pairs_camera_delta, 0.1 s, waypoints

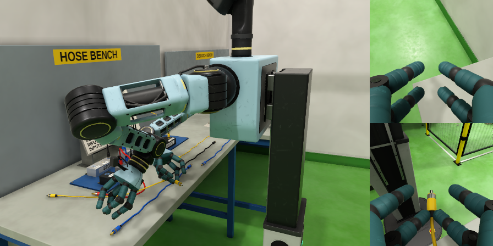R -34 193 1047, 54 62 -56, -79 16 -59, 40, tips 19 -28 131, 19 29 131, -19 10 132, -19 -9 132. L -214 241 805, -51 79 -34, -71 -16 69, 16, tips 19 16 131, 19 -16 131, -19 -17 131, -19 16 132. Base. Camera 574, -2 -97 -25

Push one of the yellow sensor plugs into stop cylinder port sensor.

R: position x=+47 y=+10 z=+27 rotation rx=+0.5 ry=-16.8 rz=-3.5 grip=-1 thumb thumb_x=+0 thumb_y=+0 thumb_z=+0 index index_x=+0 index_y=+0 index_z=+0 middle middle_x=+0 middle_y=-16 middle_z=-8 ring ring_x=+0 ring_y=+16 ring_z=-8 | L: position x=-48 y=-12 z=+64 rotation rx=-1.4 ry=+12.4 rz=+5.6 grip=+1 index index_x=+0 index_y=+0 index_z=+0 middle middle_x=+0 middle_y=+0 middle_z=+1 ring ring_x=+0 ring_y=+0 ring_z=+0 | base forward=+0 left=+0 turn_left=+0.0
